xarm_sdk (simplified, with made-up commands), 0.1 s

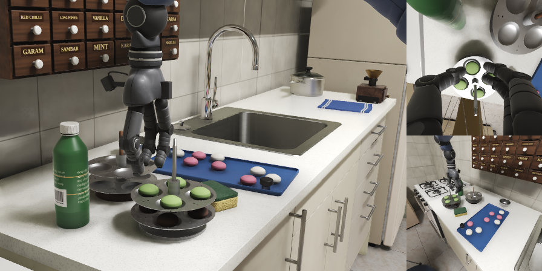R 673 -222 1034, 0 0 -100, -25 -97 0, 36, tips 0 -29 175, 15 28 177, -15 30 177. Camera 501 608 1307, 7 -96 -25, -100 -9 4
arm.set_servo_cartesian([673.2, -222.4, 1034.0, -179.9, 0.3, -14.2])
arm.set_gripper_position(201)
arm.move_thumb(0.0, -29.2, 175.5)
arm.move_index(15.2, 28.4, 177.2)
arm.move_middle(-15.2, 30.2, 177.3)

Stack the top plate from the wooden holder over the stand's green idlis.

arm.set_servo_cartesian([690.2, -250.2, 1066.7, -179.9, 0.3, -6.2])
arm.set_gripper_position(235)
arm.move_thumb(0.0, -33.2, 176.7)
arm.move_index(15.2, 31.4, 178.1)
arm.move_middle(-15.2, 32.1, 178.4)
